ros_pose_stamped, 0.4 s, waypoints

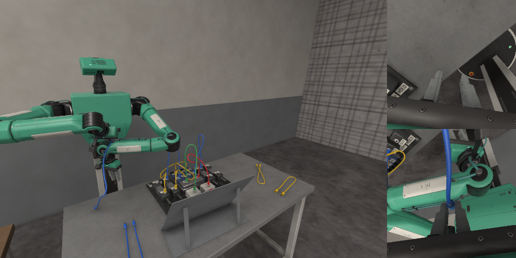R 408 -15 389, -68 38 -63, -48 -88 0, 13. L 303 -6 106, 1 16 -99, -82 -57 -10, 32. Base. Camera 1354 -139 706, -80 52 -29, 54 84 1
right_pose: {position: {x: 0.4083, y: -0.0147, z: 0.3886}, orientation: {x: -0.874, y: 0.225, z: 0.418, w: 0.107}}
right_gripper: {position: 0.0127}
left_pose: {position: {x: 0.3030, y: -0.0064, z: 0.1061}, orientation: {x: -0.885, y: 0.459, z: 0.033, w: 0.073}}
left_gripper: {position: 0.0316}
base: {forward: 0.0000, left: 0.0000, turn_left: 0.000}

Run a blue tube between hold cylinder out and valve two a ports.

right_pose: {position: {x: 0.4084, y: -0.0147, z: 0.3888}, orientation: {x: -0.874, y: 0.225, z: 0.417, w: 0.107}}
right_gripper: {position: 0.0005}
left_pose: {position: {x: 0.3145, y: -0.0335, z: 0.1434}, orientation: {x: -0.938, y: 0.331, z: -0.101, w: -0.020}}
base: {forward: 0.0000, left: -0.0001, turn_left: 0.000}
